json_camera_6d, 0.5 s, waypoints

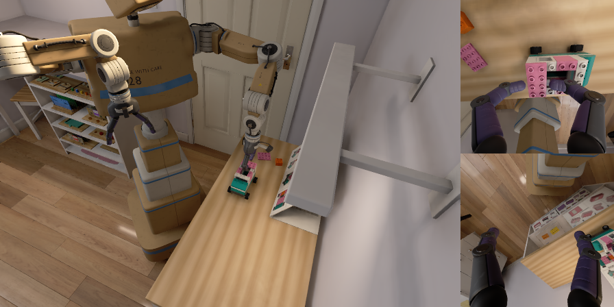R -341 -62 874, -5 72 70, 89 -29 36, 126, tips 0 -74 146, 0 74 147. L 79 45 1079, -4 72 70, -42 62 -66, 36, tips 0 27 130, 0 -26 131. Base. Camera 1660, 5 -72 -70
{"right": {"position": [-0.341, -0.062, 0.874], "rotation": [-0.458, -0.636, 0.620, 0.887, -0.288, 0.360], "gripper": 0.126, "thumb": [0.000, -0.074, 0.146], "index": [0.000, 0.074, 0.147]}, "left": {"position": [0.079, 0.045, 1.079], "rotation": [0.908, 0.319, -0.272, -0.417, 0.622, -0.663], "gripper": 0.036, "thumb": [0.000, 0.027, 0.130], "index": [0.000, -0.026, 0.131]}, "base": [0.000, 0.000, 0.000]}

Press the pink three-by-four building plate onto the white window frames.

{"right": {"position": [-0.341, -0.062, 0.874], "rotation": [-0.458, -0.636, 0.621, 0.887, -0.289, 0.359], "gripper": 0.126, "thumb": [0.000, -0.074, 0.146], "index": [0.000, 0.074, 0.147]}, "left": {"position": [0.086, 0.022, 1.069], "rotation": [0.915, 0.308, -0.261, -0.401, 0.628, -0.667], "gripper": 0.036, "thumb": [0.000, 0.027, 0.131], "index": [0.000, -0.027, 0.131]}, "base": [0.000, 0.000, 0.000]}
